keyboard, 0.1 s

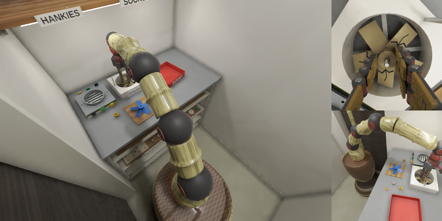R -281 647 755, 0 100 1, 99 0 -11, 31. Base. Camera 1512, 0 80 60, 100 0 0

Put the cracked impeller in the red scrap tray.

> r5 x8
